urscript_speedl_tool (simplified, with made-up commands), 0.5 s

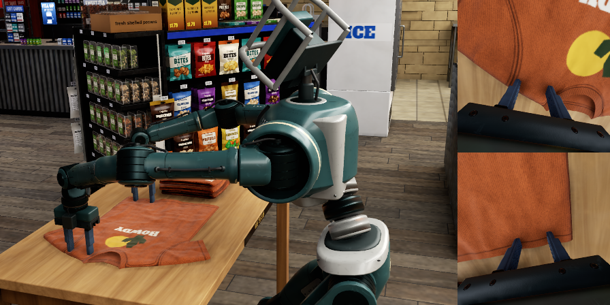R -301 674 1713, 0 100 0, -95 0 30, 50. L -421 674 1350, 0 100 1, 95 1 -31, 50. Base. Camera 688, -1 29 96, 100 2 0

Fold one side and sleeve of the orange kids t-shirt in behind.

right: speedl(in_tool([0.000, 0.000, 0.000, -0.01, 0.00, 0.00]), a=5)
right: rq_move(153)
left: speedl(in_tool([0.001, 0.002, 0.005, 0.00, 0.00, 0.00]), a=5)
left: rq_move(153)
set_base([0.000, 0.000, 0.000])
